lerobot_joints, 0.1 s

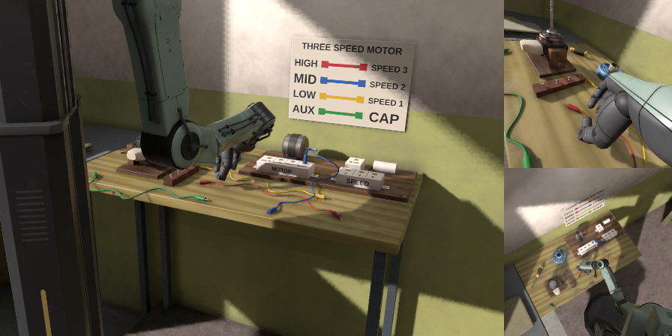R joints -47 2 91 40 -75 -40, 255 426 830, -33 5 -94, 1 100 5, 10, tips 22 36 129, 23 77 131, 8 52 90, -13 48 80. Torso joints 741. Base. Camera 99 -926 1330, 18 93 -33, 98 -18 2
{"j1.pos": -47.5, "j2.pos": 2.2, "j3.pos": 91.4, "j4.pos": 40.1, "j5.pos": -75.2, "j6.pos": -40.2, "grip.pos": 9, "thumb_x.pos": 22.0, "thumb_y.pos": 35.6, "thumb_z.pos": 128.9, "index_x.pos": 23.4, "index_y.pos": 76.8, "index_z.pos": 130.5, "middle_x.pos": 8.0, "middle_y.pos": 52.3, "middle_z.pos": 89.9, "ring_x.pos": -13.4, "ring_y.pos": 48.5, "ring_z.pos": 79.9, "t1.pos": 740.9, "forward.pos": 0.0, "left.pos": 0.0, "turn_left.pos": 0.0}

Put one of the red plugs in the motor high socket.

{"j1.pos": -49.2, "j2.pos": 5.1, "j3.pos": 88.0, "j4.pos": 40.3, "j5.pos": -80.5, "j6.pos": -44.0, "grip.pos": 8, "thumb_x.pos": 22.0, "thumb_y.pos": 35.8, "thumb_z.pos": 128.4, "index_x.pos": 23.3, "index_y.pos": 75.2, "index_z.pos": 130.0, "middle_x.pos": 8.0, "middle_y.pos": 52.3, "middle_z.pos": 88.9, "ring_x.pos": -13.4, "ring_y.pos": 48.5, "ring_z.pos": 79.0, "t1.pos": 740.8, "forward.pos": 0.2, "left.pos": 0.0, "turn_left.pos": 0.0}
